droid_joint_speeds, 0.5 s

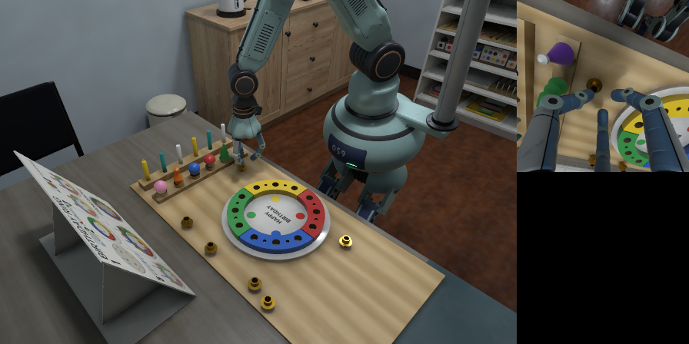R joints 24 24 124 10 24 -113, 337 -163 71, 0 0 -100, 18 98 0, 30, tips 0 -23 146, 19 11 146, -20 12 146. Torso joints 236. Base. Camera 934 518 744, -54 -56 -63, -72 69 0

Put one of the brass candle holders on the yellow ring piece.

[0.05, 0.09, -0.06, 0.03, -0.02, -0.03, 0.83, 0.000, -0.001, 0.002, 0.005, 0.002, 0.004, -0.003, 0.002, 0.003, 0.000, 0.000, 0.000, 0.000]
